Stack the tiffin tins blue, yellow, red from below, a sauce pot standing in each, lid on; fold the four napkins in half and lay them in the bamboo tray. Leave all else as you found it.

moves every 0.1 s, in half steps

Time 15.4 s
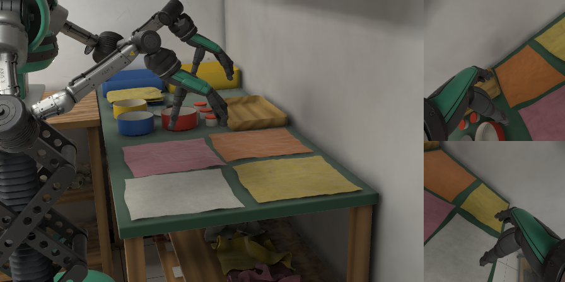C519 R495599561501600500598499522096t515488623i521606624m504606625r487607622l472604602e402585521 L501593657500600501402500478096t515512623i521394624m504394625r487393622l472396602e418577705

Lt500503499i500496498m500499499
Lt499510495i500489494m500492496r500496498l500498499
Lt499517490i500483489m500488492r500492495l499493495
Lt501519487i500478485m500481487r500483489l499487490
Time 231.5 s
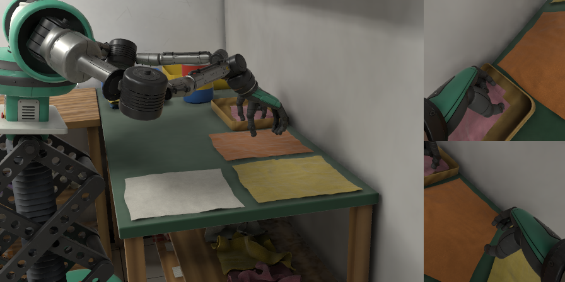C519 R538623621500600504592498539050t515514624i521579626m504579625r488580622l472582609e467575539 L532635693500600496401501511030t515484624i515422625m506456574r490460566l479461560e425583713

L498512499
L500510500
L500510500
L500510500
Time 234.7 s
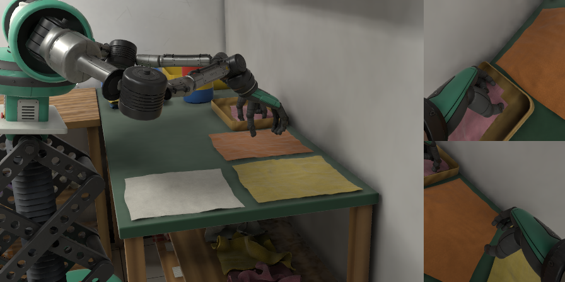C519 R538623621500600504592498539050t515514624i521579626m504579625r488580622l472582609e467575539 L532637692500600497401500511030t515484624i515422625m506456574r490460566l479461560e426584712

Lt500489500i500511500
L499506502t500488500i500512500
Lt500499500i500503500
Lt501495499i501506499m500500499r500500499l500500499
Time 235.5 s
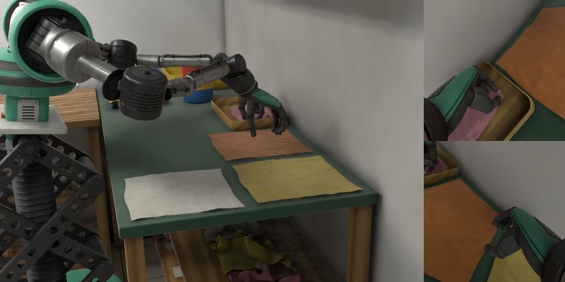C519 R538623621500600504592498539050t515514624i521579626m504579625r488580622l472582609e467575539 L533638693500600497401500511003t516466622i516441623m506456571r490460563l479461557e426584712

Lm500500497l501500498
Lt500497500i500503500m500500497r500500497l500500498
L499504502m500500497r500500497l500500498
Lt500500501i500500501m500500497l500500498
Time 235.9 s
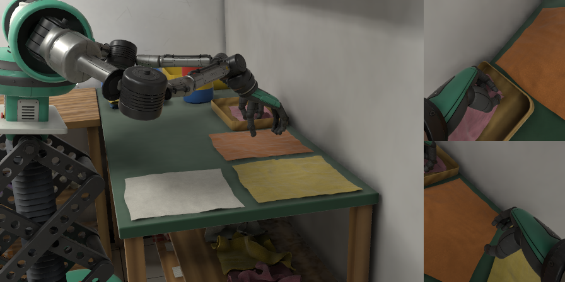C519 R538623621500600504592498539050t515514624i521579626m504579625r488580622l472582609e467575539 L533638692500600497401500511000t516464622i516444623m506456567r491460559l479460554e426584712

Lt500501501i500499501r499499498l500499498
Li500498501m500499499r499498500l500499500
Lt500502501m500500501r499499501l500499501
Li499497501m500500503r500500503l500500502
Lt499503501m500501504r500500503l500501503
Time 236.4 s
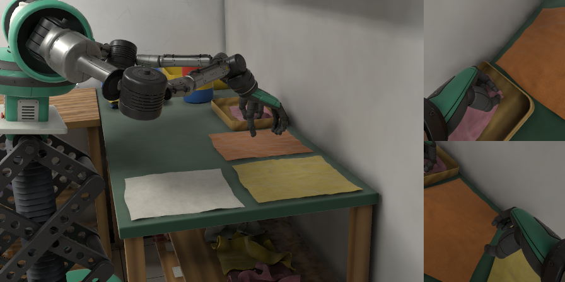C519 R538623621500600504592498539050t515514624i521579626m504579625r488580622l472582609e467575539 L533637692500600497401500511000t516464623i516444624m507456567r490459560l478459554e426584712

L499500502m500500504r500500503
L499498502t499504501i499496501r500500502
L499496502t500508501i499491501m500500502r500500502l501500502
L500494500t500513501i499486501m500500502r500501503l501501503
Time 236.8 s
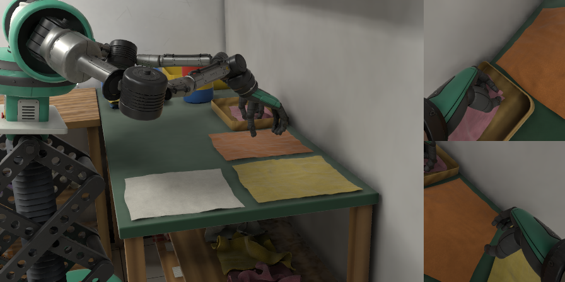C519 R538623622500600504592498539050t515514624i521579626m504579625r488580622l472582609e467575539 L532637693500600497401500511008t515470624i515437625m507456571r490459563l479460557e426584712

L500492500t500514500i499485500m500501503r500501503
L498492499i500490500m500500502r500500502l500500502
L498492499m500500502r500500501l500500501
L500492500t500501500i500499500
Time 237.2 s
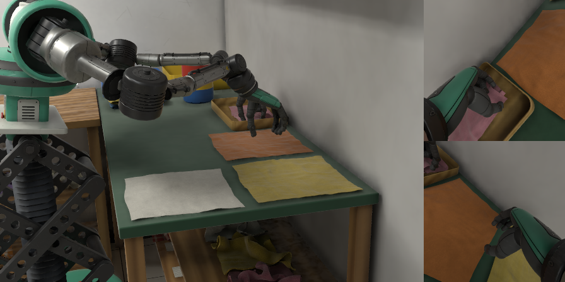C519 R538623621500600504592498539050t515514624i521579626m504579625r488580622l472582609e467575539 L532636692500600497401500511025t515481624i515425625m507457574r490460566l479461560e426584713

L500488500t500503500i500497500
L500482500t500504500i500496500
L500476500
L500470500
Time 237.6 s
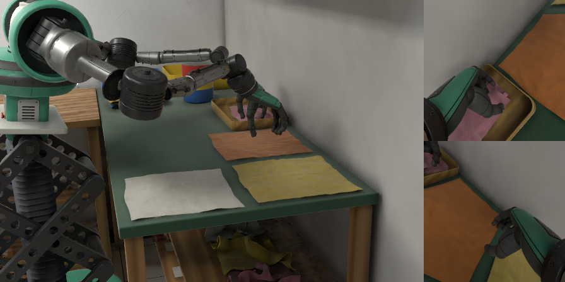C519 R538623621500600504592498539050t515514624i521579626m504579625r488580622l472582609e467575539 L533632693500600497401500510031t515485624i515421625m507457574r490460566l479461560e426582713

L500464500
L500458500
L498454499
L500458500
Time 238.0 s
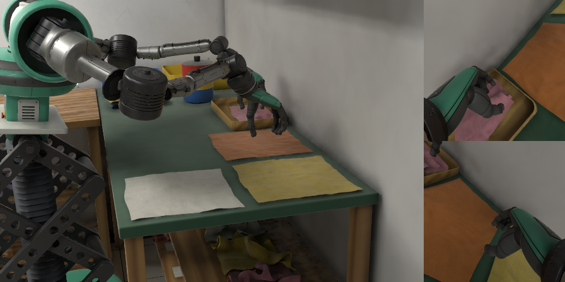C519 R538623621500600504592498539050t515514624i521579626m504579625r488580622l472582609e467575539 L532623692500600497401500511031t515485624i515421625m507457574r490460566l479461560e426580715

L500464500
L499474502
hold
hold
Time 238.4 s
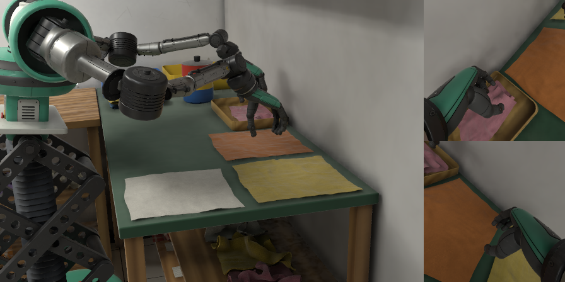C519 R538623621500600504592498539050t515514624i521579626m504579625r488580622l472582609e467575539 L532619693500600497401500510031t515485624i515421625m507457574r490460566l479461560e427578716

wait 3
Lt500503501i500496501m499500504r500500501
Lt500510501i502488501m499499518r500502511l500500502
Lt500519501i504481501m498481540r499492536l501500523
Lt501522498i505482499m498450545r497460553l497479545
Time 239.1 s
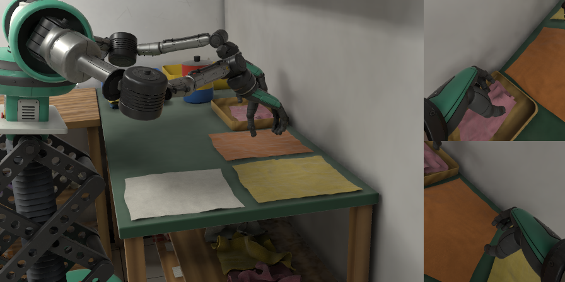C519 R538623621500600504592498539050t515514624i521579626m504579625r488580622l472582609e467575539 L532619693500600497401500510048t514495626i517409627m505455595r490462580l479463566e427578716

Lt501517497i504485497m499441531r498433542l492445542
L500498500m500455511l492441521
Lt500504499m500480500r500474502l496456498
Lm500493499r500490498l500483494
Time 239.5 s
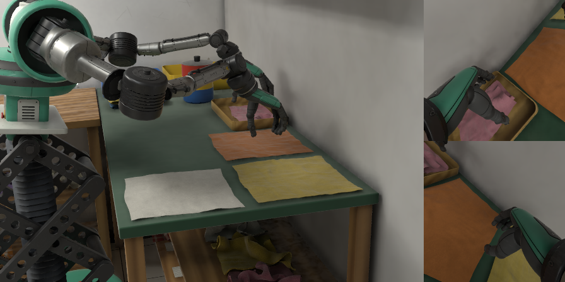C519 R538623621500600504592498539050t515514624i521579626m504579625r488580622l472582609e467575539 L533619693500600497401500511096t515512623i521399626m504396626r488398623l471404606e427578716

Ll501493497
Lm500499500l500497498
Ll500497499
L498500496t500498501i500497499m500502500r500501500l500499500
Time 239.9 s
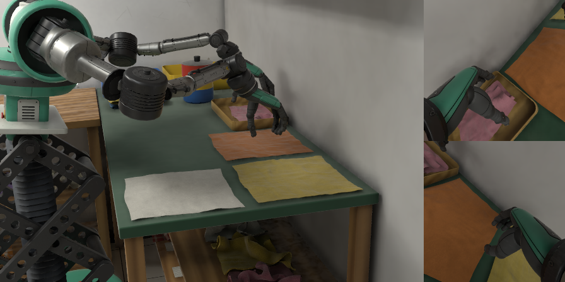C519 R538623621500600504592498539050t515514624i521579626m504579625r488580622l472582609e467575539 L533619693500600497401500511096t515513623i521398625m504393625r488393622l472397603e427578716

L497500490500498500500l500501501
R500500500500498500500 L497500483t500496501i500499499m500501500r500504500l500503502
L496502475500496500500t500492502i500501500l500502501
R500500500500498500500 L494502471500496500500t500496501i501500500m500503500r500502500
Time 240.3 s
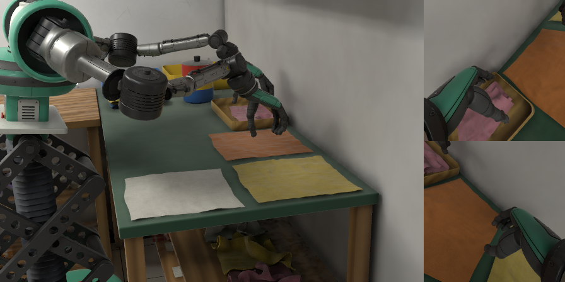C519 R538623622500600504592498539050t515514624i521579626m504579625r488580622l472582609e467575539 L532619689500600497400500509095t515508624i520401626m504395625r488397622l472399604e427579715

R500500500500496500500 L494502471500494500500t500497500i501500499m500505500r500504500l500502501
R499500502 L495500469t500496500m500505500r500505500l500503502
R500500500500498500500 L495502469498496499500i500499499m500505500r500505500
R499500502500498500500 L495502469498496499500t500496500i500503498m500505500r500505500l500504502
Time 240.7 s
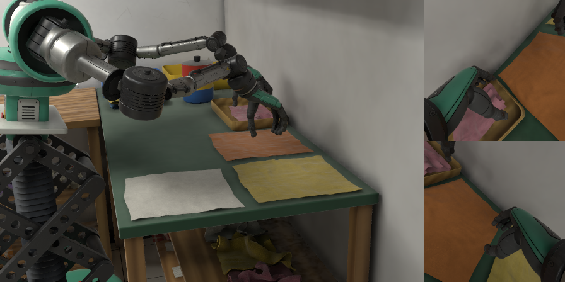C519 R538623622500600504591499541050t515514624i521579626m504579625r488580622l472582609e467575539 L531620683500600496400500506085t515503625i521405627m504401625r488402622l472403606e427580714

R500500500499496502500 L494504471500494500500t500497500m500505500r500505500l500502501
R499500502 L495502469t500497499i500495498m500505500r500505500l500502501
R500500500500498500500 L494502471501496498500t500496500i500489499m500505500r500505500l500503501e503500495
R499500502500498500500 L494502471501496498500t500496500m500505500r500505500l500504502
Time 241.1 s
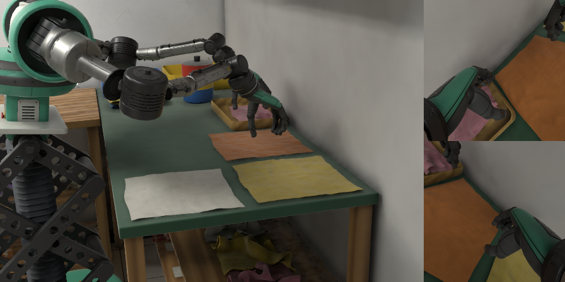C519 R538623622499600503590499543050t515514624i521579626m504579625r488580622l472582609e468575539 L530620677501600496400501502080t515498624i521400625m504407625r488408622l472406607e427581712

R499500502500496500500 L494502471500494500500t500495500m500505500r500505500
R499502502 L495504469t500495500m500505500r500505500l500506501
R500502500500498500500 L496504470500496500500t500496500m500505500r500504500
R500504500500498500500 L494506474t500496500m500505500r500505500l500503500
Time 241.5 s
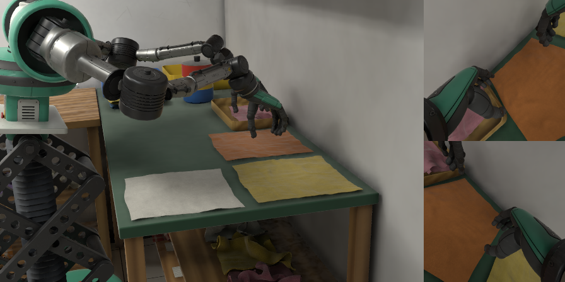C519 R538624622499600503589499545050t515514624i521579626m504579625r488580622l472582609e468575539 L529621671501600496400501499073t515493624i521396625m504413625r488414622l473415610e428582710

R500506500 L493510475500498500500t500496500m500505500l500499499
R498508499 L495514477500498500500t500496500m500505500r500504500l499497498
R498510499 L496518478t499500500i500502500m499500500r500495500l499495498
R500512500 L497522480t500496500i500505501m500501500r500495500l499494498
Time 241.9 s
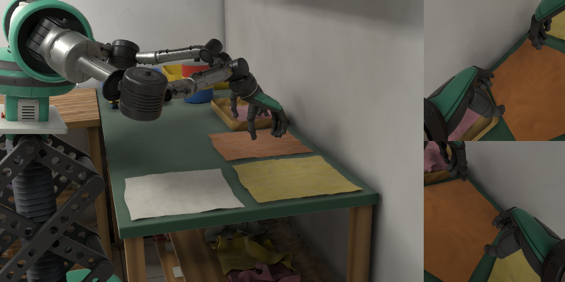C519 R538626622499600503589499545050t515514624i521579626m504579625r488580622l472582609e467576539 L528624666501600497400501497066t515489624i521397625m504418625r488417622l473417611e428584708

R500514500 L497524483t500499500i500503500m500502500r500503500
R500518500 L498524486t500497500i500507500r500505500l499498499
R499522502 L499526492t500498500i500511500l499499499
R499524502 L498528496i500512500m500501500r500502500l499498499
